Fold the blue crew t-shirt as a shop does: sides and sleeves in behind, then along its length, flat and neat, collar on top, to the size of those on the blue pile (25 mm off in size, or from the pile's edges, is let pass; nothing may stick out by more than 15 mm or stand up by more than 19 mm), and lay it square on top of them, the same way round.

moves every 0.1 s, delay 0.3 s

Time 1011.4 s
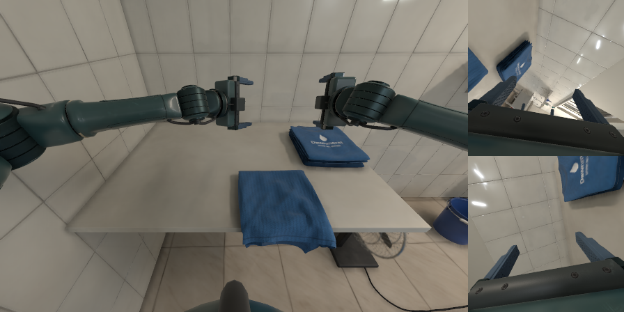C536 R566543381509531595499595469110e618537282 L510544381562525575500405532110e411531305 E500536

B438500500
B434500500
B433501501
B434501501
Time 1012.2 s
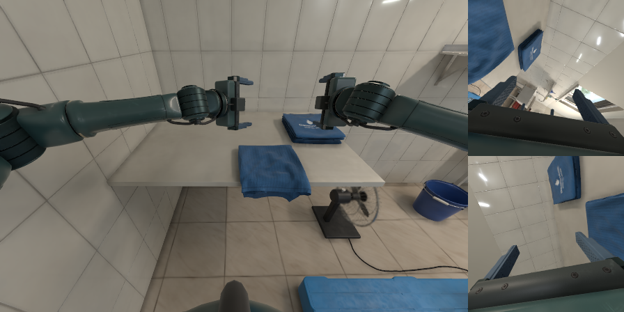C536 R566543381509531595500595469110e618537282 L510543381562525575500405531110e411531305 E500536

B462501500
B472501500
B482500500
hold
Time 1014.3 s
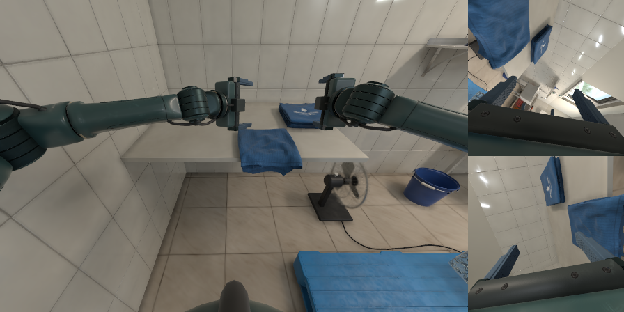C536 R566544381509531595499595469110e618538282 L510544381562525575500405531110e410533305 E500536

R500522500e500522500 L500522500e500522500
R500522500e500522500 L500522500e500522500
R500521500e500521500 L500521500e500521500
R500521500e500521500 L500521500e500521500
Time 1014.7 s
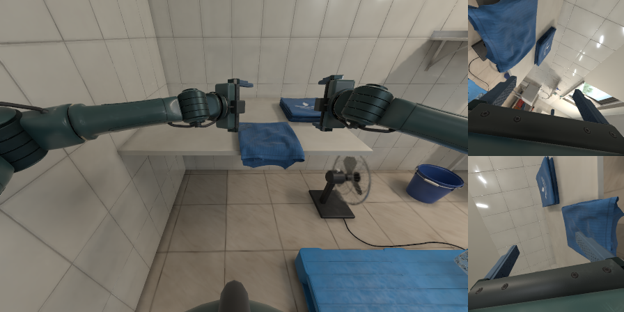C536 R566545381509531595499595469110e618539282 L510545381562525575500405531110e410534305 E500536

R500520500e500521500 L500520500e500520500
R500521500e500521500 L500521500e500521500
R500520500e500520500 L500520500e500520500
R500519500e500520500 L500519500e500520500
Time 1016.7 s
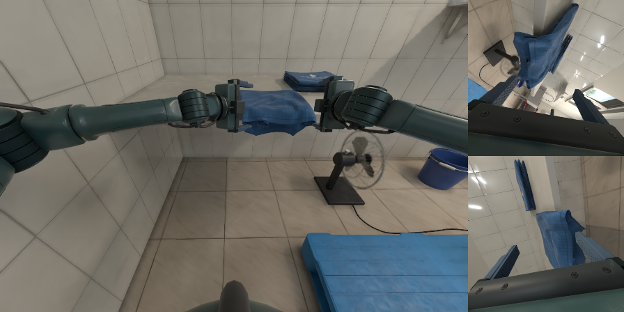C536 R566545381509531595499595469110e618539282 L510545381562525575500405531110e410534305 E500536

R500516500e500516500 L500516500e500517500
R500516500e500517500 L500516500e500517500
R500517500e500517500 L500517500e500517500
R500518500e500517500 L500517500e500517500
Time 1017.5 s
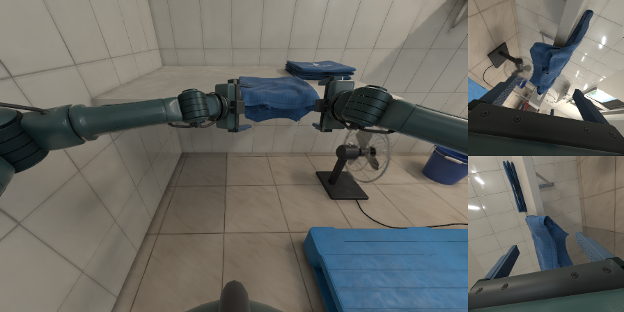C536 R566545381509531595500595469110e618539282 L510545381562525575500405531110e410534305 E500536

R500503500
hold
hold
hold
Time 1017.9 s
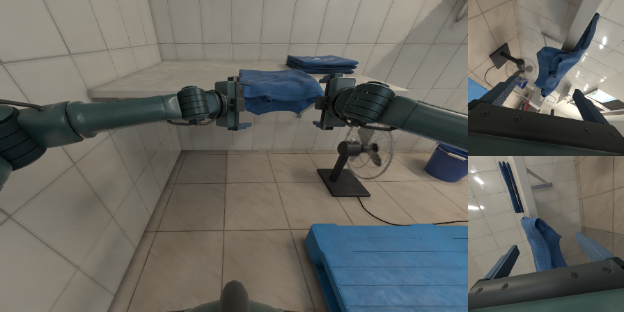C536 R566543381509531595500595469110e618537282 L510544381562525575500405532110e410531305 E500536

hold
R501501502 L498501503
R501501505 L495501505
R501500506 L494501507499500500500
R501500506 L494500508
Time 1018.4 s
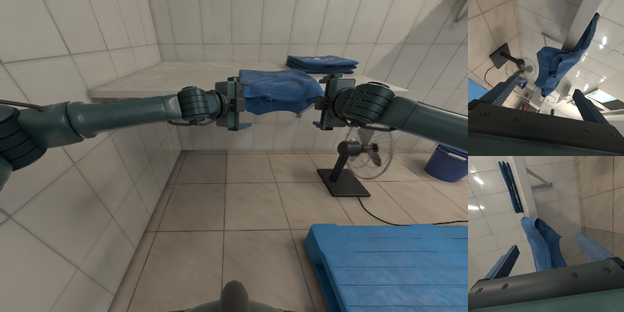C536 R566544381509531595500595469110e618538282 L510544381562525575500405531110e410532305 E500536

R502500507 L494500509499500500500
R502501507 L493501510
R502500507501500500500 L494501509499500500500
R502500508 L494501510
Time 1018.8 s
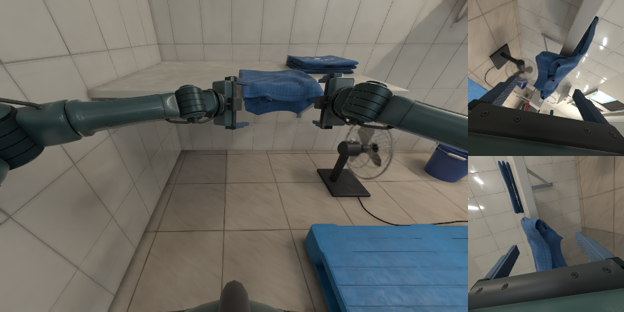C536 R567544383509531595499595469110e617538283 L508544384562526574500405532110e410530304 E500536

R502500509 L494502511499500500500
R502500509 L495501512498500500500
R502500509 L496501513
R502501510501500500500 L497501513499500500500
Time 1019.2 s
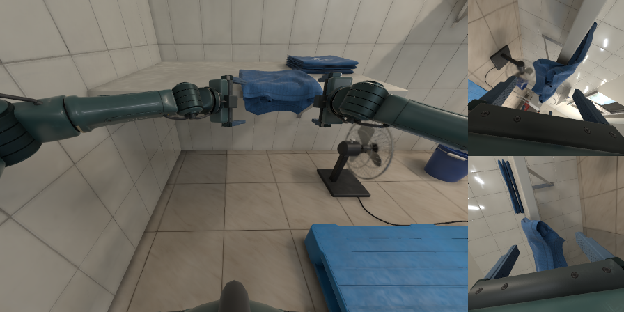C536 R568544387509530595499595470110e616538284 L505545389562527574500406534110e411528304 E500536

R502501510 L498501514499500500500
R502500510 L500500514499500500500
R502499510501500500500 L500501515499500500500
R501499510e496497504 L500501516499500500500e516492502
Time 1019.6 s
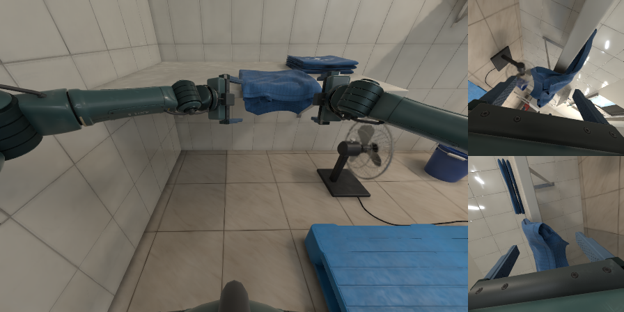C536 R568544391509530595500595470110e615539286 L503545395562528573500407536110e414524305 E500536

R502499510501500500500e496497504 L500500516499500500500e512504504
R502499510502500499500e496500504 L499501516498500500500
R501499510 L499502516
R501499509501500500500 L500502515
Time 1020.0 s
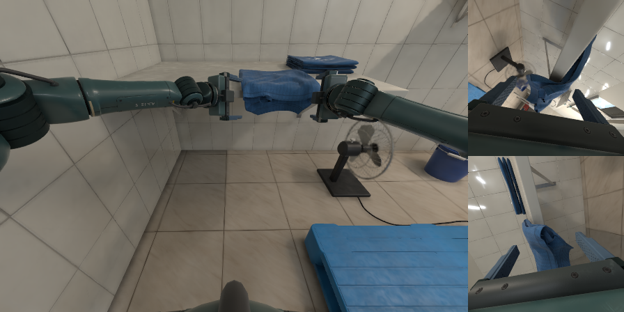C536 R569543396509529595500596471110e613537288 L503544401562529573500407537110e420521306 E500536

R501499509 L502500513
R501499510501500500500 L504500512
R500499510 L506501512
R500499509501500500500 L509501510
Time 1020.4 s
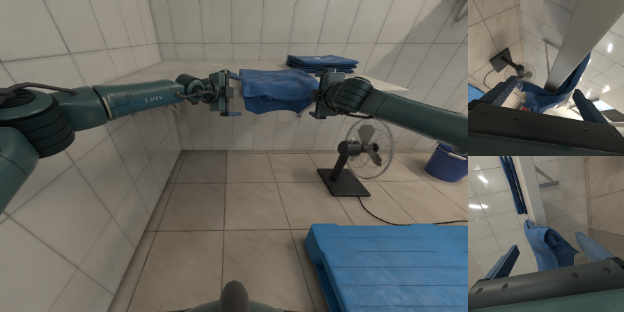C536 R570543400509527596500596473110e611538290 L503545408562531572500408539110e424530309 E500536

R500499508 L511500508
R500499508501500500500 L511500506500499500500
R500499508 L510500504
R500499507 L509499502
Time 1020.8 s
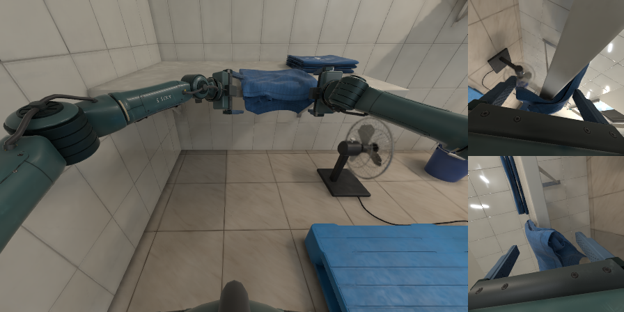C536 R570542404509525596500597474110e609538292 L507545413562531572501408539110e432533311 E500536

R499499506 L509499501
R500499506 L509500501
R501499506 L509500500
R501499505501501500500 L507500500
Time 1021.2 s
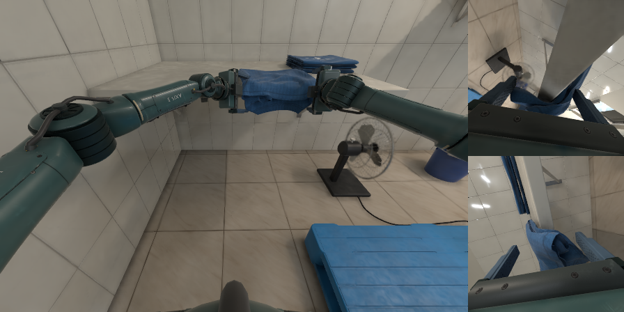C536 R570542407509525596500597475110e607538294 L511545414562531572500408539110e437534312 E500536

L504499500
R499500501
hold
hold
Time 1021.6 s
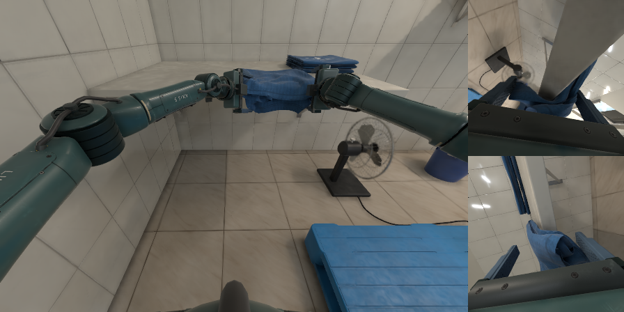C536 R570541410510524597500597476110e605538295 L514545414562531572500408539110e440534312 E500536

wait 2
L500500501
hold
L500501501
hold
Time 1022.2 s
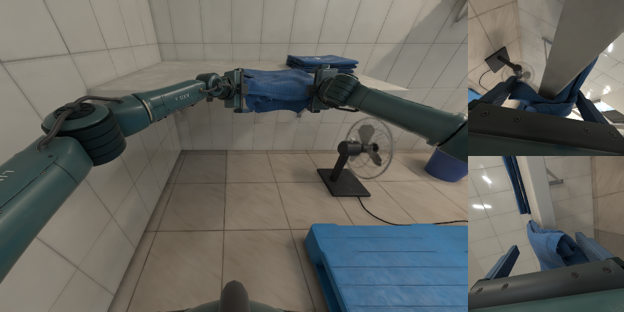C536 R570541410510524597500597476110e605538295 L514545414562531572500408539110e440534312 E500536

hold
hold
L500499499
R501499500 L500499498
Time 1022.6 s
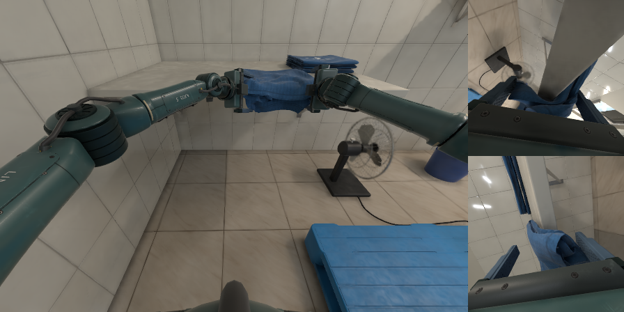C536 R570541410510524597500597476110e605538295 L514545415562531572500408539110e440534312 E500536

R501498499 L499498498500500500497
R500498499 L499497497500500500509
R500498499e500495500 L499497496
R500498499500499500500 L500497496501501500497
R500498499500499501496 L499497496
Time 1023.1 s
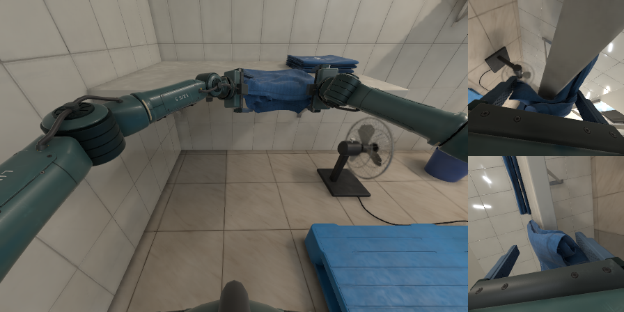C536 R570541410510524597500597476110e605538295 L514544414562531572500408539107e439533312 E500536

R500498499 L499497496
R500498498500500500500 L500496496500500500497
R500498498 L500496495
R500498498500500500495 L499497495501500500497
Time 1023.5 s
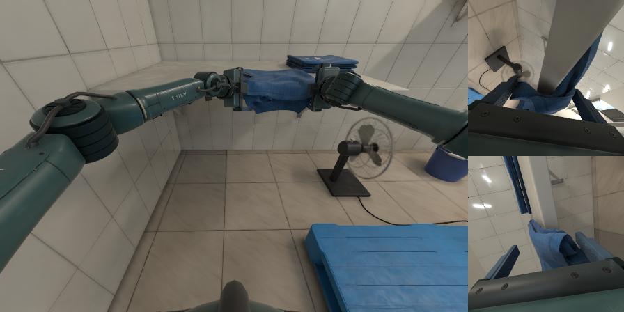C536 R570540409509524597499597476106e606537294 L514543412562530572500408538106e436531311 E500536

R500497498 L499497496
L500496496
R500498498500500500496 L500497495
R500499498 L499497495
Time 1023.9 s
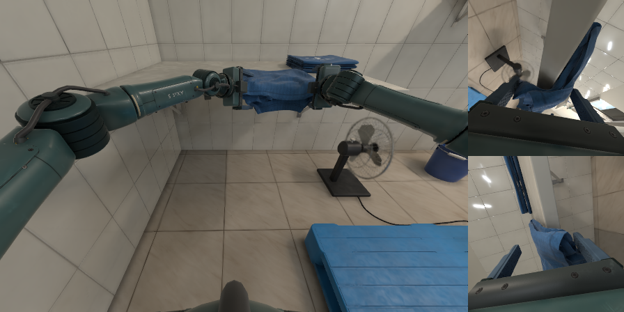C536 R570539408509524597500597476101e606537294 L514541410562529573500407537100e434528311 E500536

R500498498499500500500 L499496495
R500499498 L499496495501500500497
R500499498500500500496 L500497495
R501499498500500500500 L500497496500500500496
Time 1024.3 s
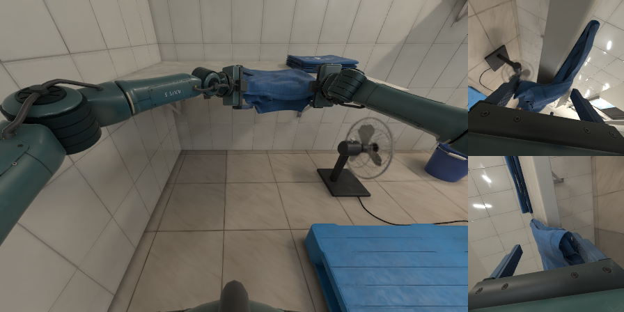C536 R570538408509524597500597476097e607536294 L513540408562529573500407537100e432526310 E500536

R500498498499500500500 L499497496
R499497498499500500495 L499497496500500500496
R499497498 L500495497501500500500
R500497499499500500495 L500495498501500500494
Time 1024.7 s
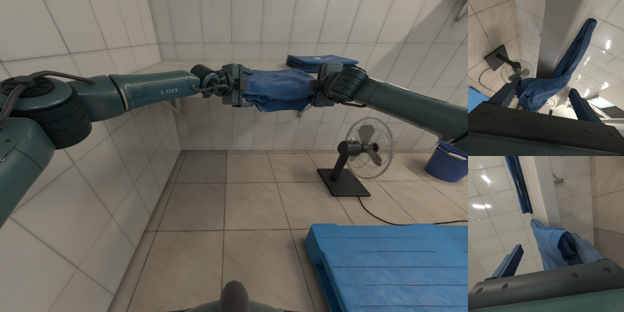C536 R570538407509525596500597475093e607536293 L513539406562529573500407537093e430523309 E500536

R501496500 L500495498
R500496500499500500495 L500495499501500500495e501493498
R500496500 L501495499
R500497500499500500495 L502496500501500500496
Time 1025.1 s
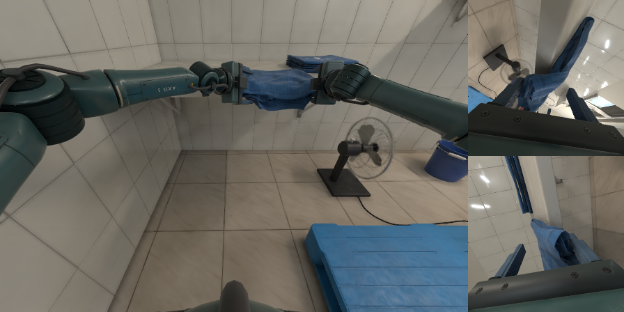C536 R570536406509527596499596473083e607535293 L513537405562528573500407536083e430521308 E500536

R500498500 L501497501
R500499501500500500496 L501498501500500500495
R500499502500500500500 L501499502
R500500502499500500496 L502500503500500500497
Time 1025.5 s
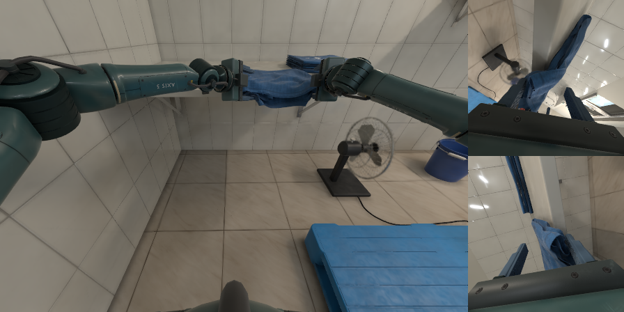C536 R570535406509528596500596472073e607534293 L514535405562527574500406534074e430519308 E500536

R500500503 L502500504
R500500503499500500497 L502500505500500500497
R500500503 L502501505
R500500503 L501501505500500500497
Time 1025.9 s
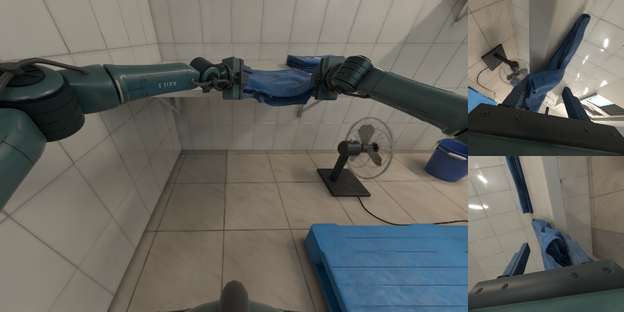C536 R570534407509529595500596471065e606534294 L514534406562527574500406534066e432520308 E500536

R500501503 L501501505
R500501503
L501500501
R500500500500500500497
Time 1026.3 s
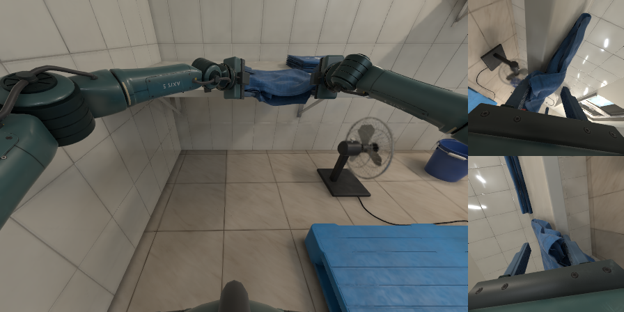C536 R570534408509529595500596471062e605533295 L515535408562527573500406535060e434523309 E500536

hold
hold
hold
hold
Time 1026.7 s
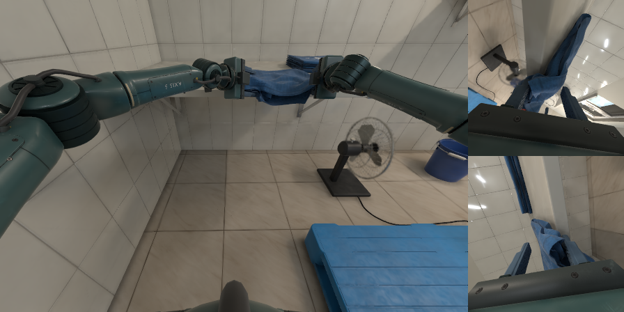C536 R570535409509529595500596471059e605534295 L515535408562527573500406535060e434523310 E500536

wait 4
R500499500 L499501499501500500503
R500498500 L498501498501500500506
R500498499 L497502497501499500500
R500500499500500500495 L497502496502499500504
R500502498 L497502496
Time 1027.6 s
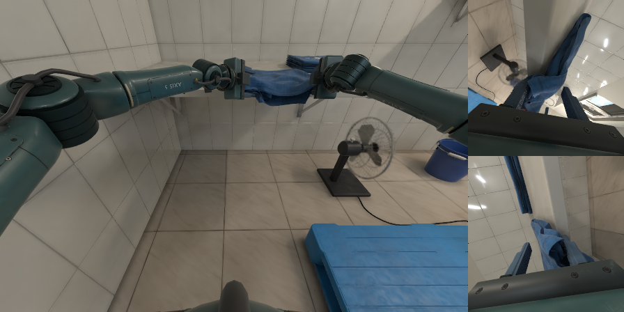C536 R570534409509529595500596471059e605533295 L515535408562527574500406534066e433523309 E500536

R500503497500501500495 L496503496502500500505
R500504497500501500495 L496504495502499501500e496489496
R500505497 L496505494502499501506e494493497
R500505497500500500495 L496507493e488506500
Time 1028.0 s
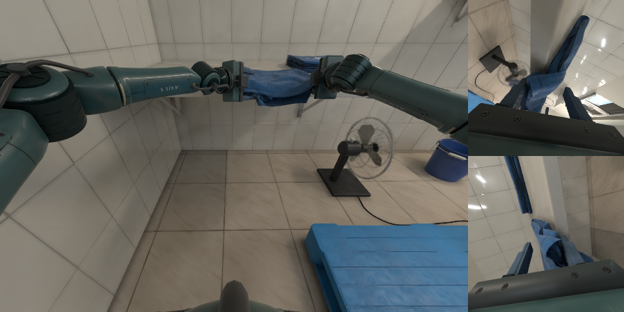C536 R570535408509529595499596471053e605534294 L513536406561524575500405531075e431519308 E500536

R499505497 L495506493502499500508e483517502
R499505498500500500495 L494505493503499500500
R501504499 L493504493503499500507
R501504499500500500495 L493505493503499500500
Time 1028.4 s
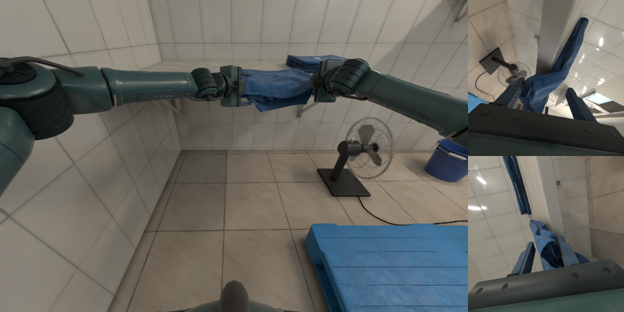C536 R570537406510529595499596471044e606535294 L511539403560523577500404528089e426521307 E500536

R500505498 L494505493503499500505
R499505498500499500495 L494505493502498500500
R500504499 L495505493502498501504
R500502499500500500495 L496506493503499501500
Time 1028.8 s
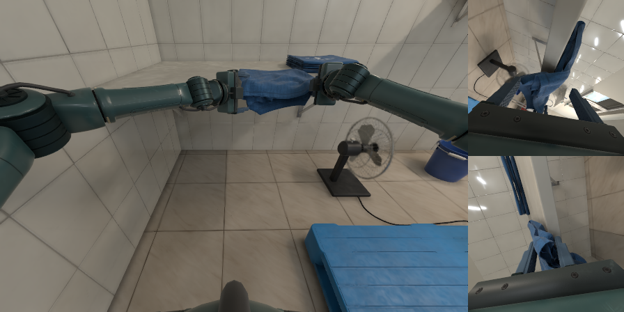C536 R570539406510529595499596471034e607536293 L508541400559519578500403524101e420529308 E500536

R500501500 L496506493503499500500
R500500500500500500495 L496506493502499500500
L497505493502499500505
R500500500500500500495 L498505494502499500500
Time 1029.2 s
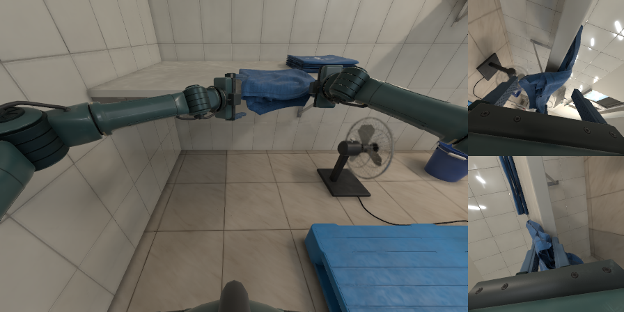C536 R570540405509529595499596471024e607536293 L506543397557517581500402520105e415535307 E500536

L497505495502499500500
R500501500500500500495 L498504495502499500500
Re500497500 L499503496502499500500
R500501500499500500497 L500502498
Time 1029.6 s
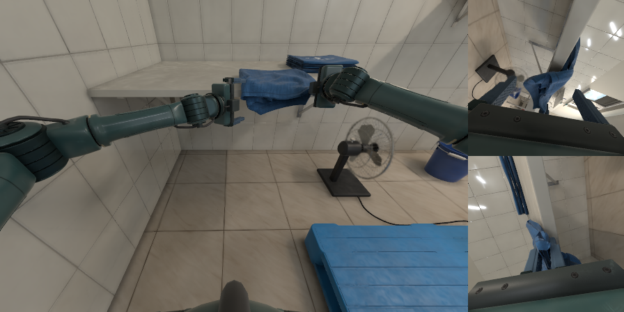C536 R570540406509529595499596471015e607536293 L505545394556514582500401517110e413540307 E500536

hold
R500502500499500500497 L500500500
hold
hold
